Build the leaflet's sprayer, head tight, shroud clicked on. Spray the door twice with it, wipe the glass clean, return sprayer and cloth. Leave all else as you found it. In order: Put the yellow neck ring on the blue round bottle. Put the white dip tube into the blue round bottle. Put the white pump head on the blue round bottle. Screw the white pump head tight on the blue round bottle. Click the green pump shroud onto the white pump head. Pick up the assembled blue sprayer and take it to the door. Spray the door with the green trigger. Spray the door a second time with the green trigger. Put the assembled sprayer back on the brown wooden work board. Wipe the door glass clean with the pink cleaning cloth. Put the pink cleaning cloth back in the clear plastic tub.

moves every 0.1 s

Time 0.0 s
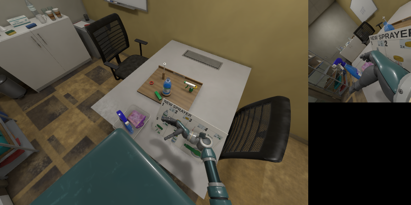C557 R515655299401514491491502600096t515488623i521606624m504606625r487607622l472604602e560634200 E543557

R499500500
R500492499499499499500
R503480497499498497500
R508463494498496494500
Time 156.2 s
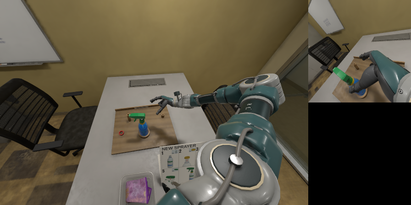C547 R500643367420552472468503595096t515488623i524606624m506606625r490540566l478539560e588563315 E461547

R492536497493492522500
R484543493493493521500
R478546490495495517500
R476543488497496512500
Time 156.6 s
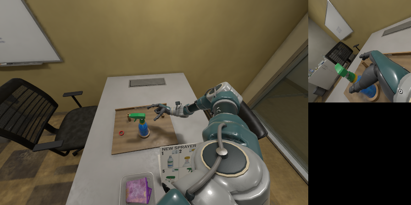C547 R495659365412526459458501591096t515488623i524606624m506606625r490540566l478539560e569580325 E461547

R481531489498498507500
R489516492
R496505496
R499501498
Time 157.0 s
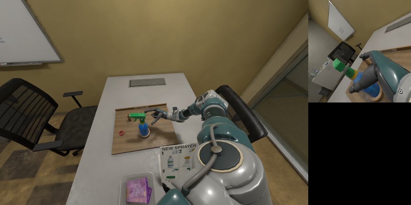C547 R490667362412519457457500590096t515488623i524606624m506606625r490540566l478539560e561590325 E461547

hold
hold
hold
hold
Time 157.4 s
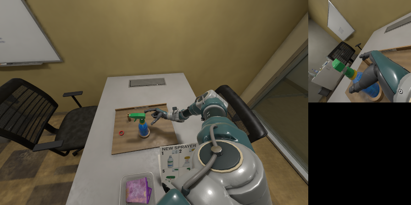C547 R490668362412519457457500590096t515488623i524606624m506606625r490540566l478539560e561590325 E461547

hold
R500498499
hold
hold
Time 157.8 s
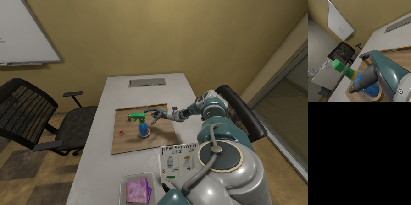C547 R490667363412520457457500590096t515488623i524606624m506606625r490540566l478539560e561590325 E461547

hold
hold
hold
Rt500498500i500503499m500501500
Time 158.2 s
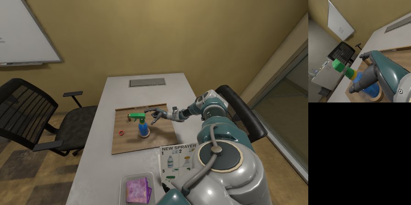C547 R490667363412520457457500590096t515488623i524606624m506606625r490540566l478539560e561590325 E461547

Rt500492497i499510495m500506497r500500507l501500502
Rt499484491i498518489m499513492r498513533l500502521
Rt501480487i498521485m498520486r495552548l496528543
Rt500484487i498517487m498515488r495586532l491569534
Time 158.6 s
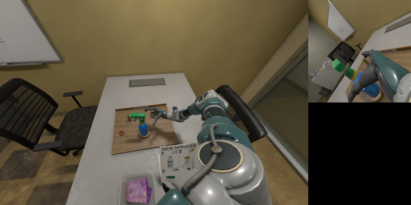C547 R490667363412520457457500590096t515470613i522624615m505622615r487566610l477549594e561590325 E461547

Ri499510490m498511491r499573509l489581506
Ri500504495m499506495r502540492l491560482
Rt498499498r502516492l500522485
R499499498t500499499i500500499r501509495l502507492
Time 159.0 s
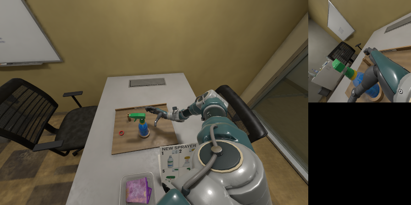C547 R490667363412520457457500590096t514464607i521630607m504630609r487627607l469620589e561590325 E461547

R495499496r500506497l502504495
R489500493l500504495
R479500488l499502497
R471501484
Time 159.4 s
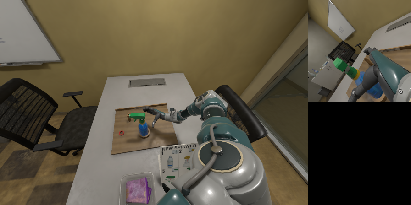C547 R486668361412520457457500590096t515464606i521630607m504630608r488631605l470623585e560590325 E461547

R466500482e488503504
R464500481
R466499483
R470499484
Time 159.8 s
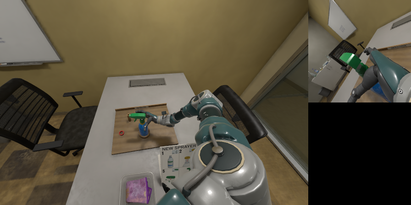C547 R471668353412519457457500590096t515464606i521630607m504630608r488631605l470623586e557591326 E461547

R476499487
R482499490
R489499493
R494499495
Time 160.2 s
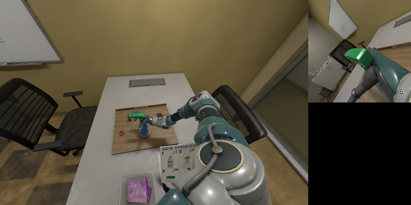C547 R464668350412519457457500590096t515464606i521630607m504630608r488631605l470623586e555593327 E461547

R497499497
hold
hold
Rt498501501i501497503m500498503r499497503l496502498
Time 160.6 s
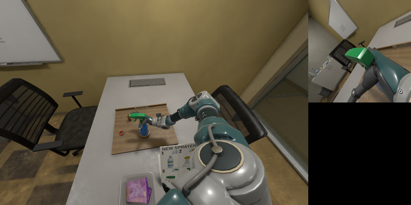C547 R464668350412519457457500590096t515464606i521630607m504630608r488631605l470623586e554593327 E461547

Rt485512508i501494506m500495507r498495507l497492509
Rt485508506i501492507m500490507r499486508l500491510
Rt487506504i501484508m499486506r499484508l500492508
Rt491502500i503485507m498488506r497483507l499487510
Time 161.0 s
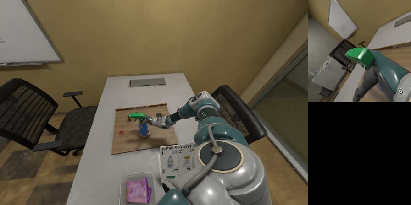C547 R464668350412519457457500590096t499472613i522617616m503618616r486616614l468613596e554593327 E461547

Rt495500499i503488506m498490506r495482505l495485510
Ri502491505m499491506r497482504l495485509
Ri500491505m500489505r499482503l496484507
Ri499489504m500488504r501483501l499484506
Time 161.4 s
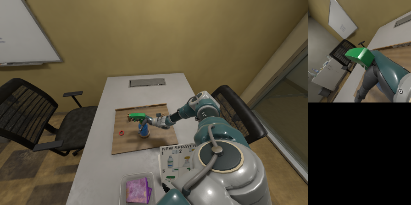C547 R464668350412519457457500590096t495472612i525604622m502606624r482594619l462593608e554593327 E461547

Rt501504503i499487504m501487504r502483500l501484505
Rt502511507i499486503m501487503r502483499l504485503
Rt505516508i499487502m501487502r503484498l505485502
Rt505513506i499487502m500486501r502484496l505485501
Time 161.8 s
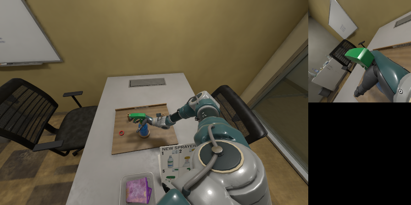C547 R464668350412519457457500590086t499487620i523588626m503590627r485573618l466574612e554593326 E461547

Rt504503502i499487501m500486501r502485495l505485500
R500500498500500500500t503495498i499488501m500487500r502485494l506485499
R500500497t503489495i499487499m501487499r502486493l506486498
Rt503491496i499487499m501487499r502487492l506486497
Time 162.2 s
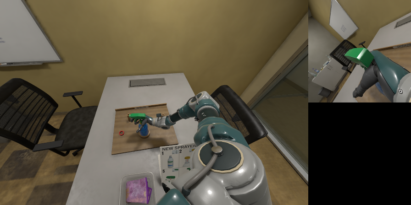C547 R464668350412519457456499590076t502483619i522574627m503575627r487556611l472560612e554593326 E461547

Rt505498500i499487499m501487499r502488491l506486496
Rt502505503i499490499m500488498r502488491l505486495
Rt501506503i499493499r501489490l505487494
Ri499490498r501490489l504487493
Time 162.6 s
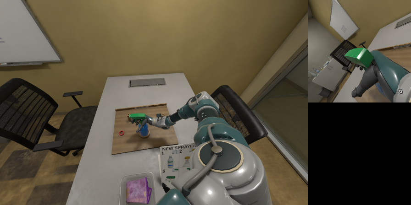C547 R464668350412519457456498590063t505483619i521563626m504560625r490540598l479546607e554594326 E461547

Ri499488497r501491489l504487493
Ri499486496r501492488l504488492
Ri500486495r501493488l503490492
Rt500502501i500489495r501494488l501493495
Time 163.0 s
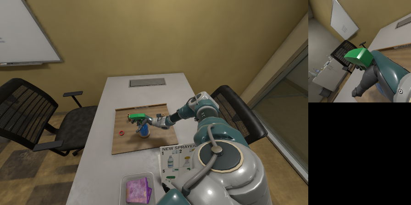C547 R463668350412519457456497590059t505483619i521557625m504559625r491531586l481537601e554594326 E461547

Rt501503501i500492496r501495488
Ri500506502r501496488l501496498
Ri500511503r501496488l501494495
Ri500511503r501497488l501492494
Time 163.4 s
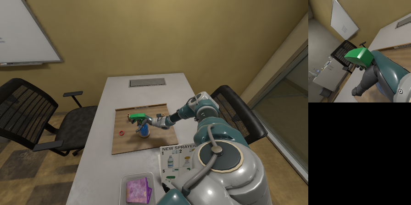C547 R463668350411518457456498590060t506486620i521561626m504559625r492526579l481535599e554594326 E461547

Rt499501500i500507502r501497487l501492493
Ri500498500r501497487l500493495
Ri500494498r500498488
Ri500493498l501496497
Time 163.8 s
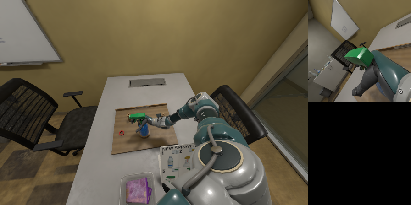C547 R463668350412518457456497590060t505486620i521562626m504559625r492522575l480530596e554594326 E461547

Rt501502501i500496499r499500490l501497498
hold
Ri500498500
R502499498i500497499
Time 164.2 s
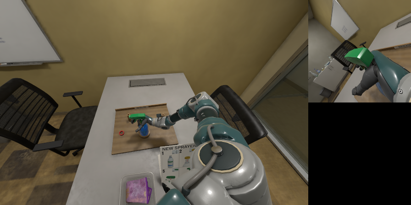C547 R463668350411518457456498590058t506487621i521561626m504559625r492522575l480531596e554594326 E461547

R502496498t499500500i500496499
R502490498i500495499r500500490l500497498
R502482498
R501473498t502500500
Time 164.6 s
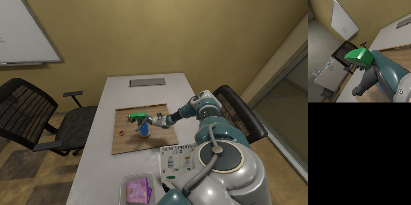C547 R464665349411517457456498590057t504487620i521559626m504559625r492522575l480531596e556592326 E461547

R499467497499500497500
R494459494499499497500e518470504
R487449490500498498500i500504500l502498497e517468504
R480443486500496499500r500501493l502496496
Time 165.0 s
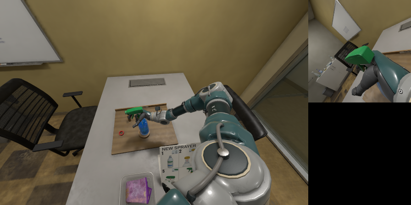C547 R460647346412518455455499589057t506487620i521558625m504559625r492521571l479527593e563582328 E461547

R478442482500495499500r499500492l502495495
R477442481500495500500i500501500l502496495
R476443480500495500500t499501500r499501492l502496495
R475444480500495500500
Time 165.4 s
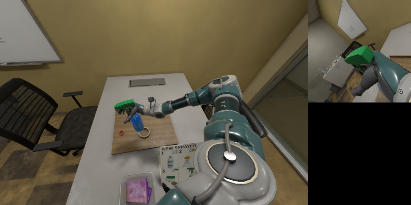C547 R451624339415517450449500586058t506487620i521560625m504559625r491520570l480523589e568573327 E461547

R474444479500494499500
R473445478500494499500e497483504
R471446477500494500500e493484506
R470449475500494500500
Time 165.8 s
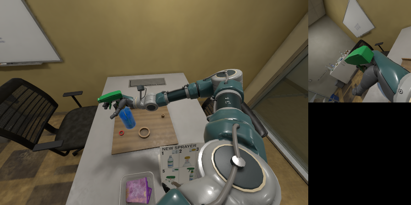C547 R442605332419516444443500582057t505487620i521560625m504559625r491519570l480523588e568567329 E461547

R468450474500494500500
R469456474500494499500
R472464476500494499500
R475470477501495499500e482507506
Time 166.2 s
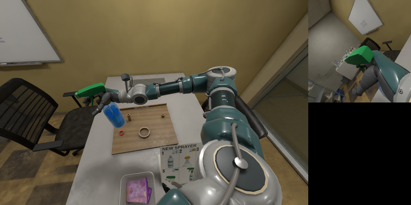C547 R429586322425515436435500576057t505487620i521560625m504559625r491519570l480523588e562565332 E461547

R474471477501495500500
R471471475500495500500e475529504
R473474477500495500500e474523504
R482484483e482511503
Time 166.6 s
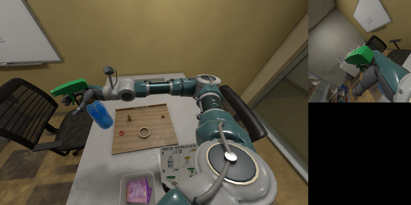C547 R420577315429514431430500572057t505487620i521560625m504559625r491519570l480523588e552575333 E461547

R492491490
hold
R500498497
hold
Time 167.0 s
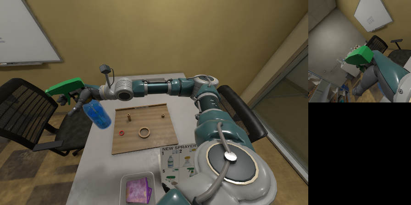C547 R418575313429514431430500571057t505487620i521560625m504559625r491519570l480523588e550576334 E461547

hold
hold
hold
hold
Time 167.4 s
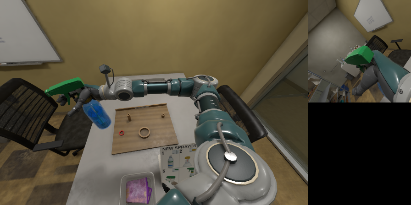C547 R418575313429514431430500571057t505487620i521560625m504559625r491519570l480523588e550576334 E461547

hold
R500499496
R500499495
hold
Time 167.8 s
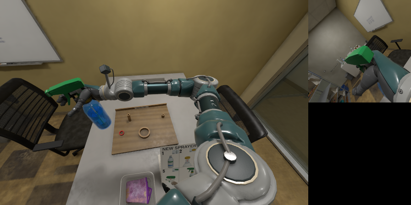C547 R418575313429514431430500571057t505487620i521560625m504559625r491519570l480523588e550576334 E461547

hold
hold
E502500
E512499
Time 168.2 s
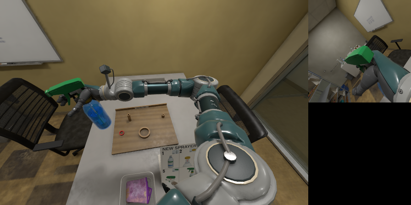C547 R418575313429514431430500572057t505487620i521560625m504559625r491519570l480523588e550576333 E461547

E531498
E557496
E586495
E614493
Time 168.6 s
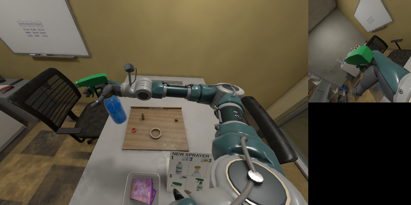C546 R435576326418514445444500583057t505487620i521560625m504559625r491519570l480523588e569577323 E471546

E638492
E657490
E672489
E681488
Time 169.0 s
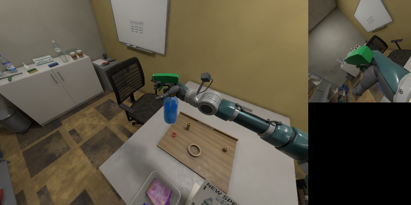C544 R503576345401514501501500600057t505487620i521560625m504559625r491519570l480523588e611577267 E506544

E685488
E682489
E674489
E660490
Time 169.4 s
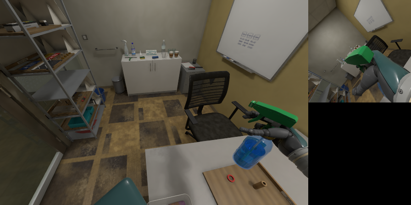C541 R591578304434514574575500566057t505487620i521560625m504559625r491519570l480523588e605579170 E554541

E641491
E617493
E590494
E559496
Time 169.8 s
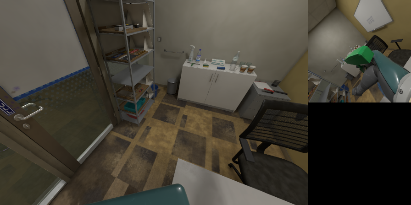C539 R616579256473514595596500527057t505487620i521560625m504559625r491519570l480523588e571580130 E579539

hold
hold
hold
hold
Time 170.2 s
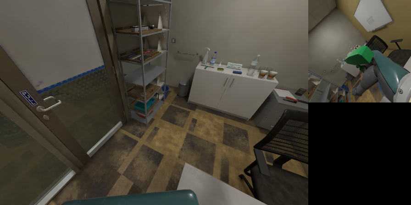C539 R618579244484514598599500517057t505487620i521560625m504559625r491519570l480523588e560580123 E586539

hold
hold
hold
hold
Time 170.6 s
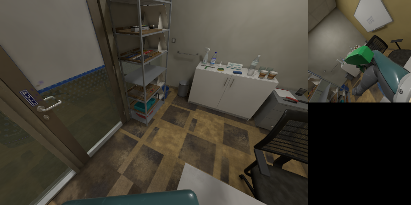C539 R618579243484514598599500517057t505487620i521560625m504559625r491519570l480523588e560580123 E586539

B499501502
B499503504
B498505506
B497507507
